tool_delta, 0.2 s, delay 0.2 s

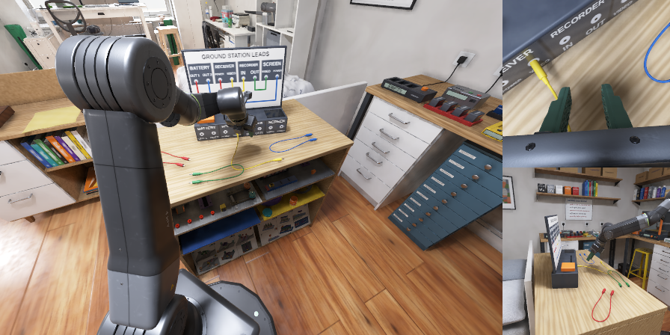R -20 458 668, 18 87 47, 93 0 -36, 34. Base. Head -60 45. Camera 540, 0 71 71, 100 0 0

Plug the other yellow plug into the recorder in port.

R474552495473510542500 B500500500
